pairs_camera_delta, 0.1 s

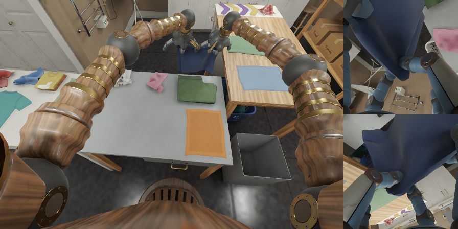R 281 -449 976, -5 3 100, -9 -100 3, 3, tips 0 -7 176, 116 0 177, 1 15 179, -116 0 177. L 63 -465 987, -5 3 100, 9 100 -3, 3, tips 0 8 175, 124 0 174, 2 -15 175, -115 0 177. Base. Head 5 58. Camera 1671, 0 -52 -85

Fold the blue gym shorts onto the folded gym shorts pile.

R: position x=+0 y=+3 z=+1 grip=-3 thumb thumb_x=+0 thumb_y=+27 thumb_z=-22 index index_x=+0 index_y=+0 index_z=+0 middle middle_x=-1 middle_y=-43 middle_z=-35 ring ring_x=+0 ring_y=+0 ring_z=+0 | L: position x=+0 y=+2 z=+1 rotation rx=+0.1 ry=+0.0 rz=+0.0 grip=-3 thumb thumb_x=+0 thumb_y=-23 thumb_z=-18 index index_x=+5 index_y=+0 index_z=-3 middle middle_x=-2 middle_y=+35 middle_z=-28 ring ring_x=+0 ring_y=+0 ring_z=+0 | base forward=+0 left=+0 turn_left=+0.0 | head pan=-0.1 tilt=+0.0
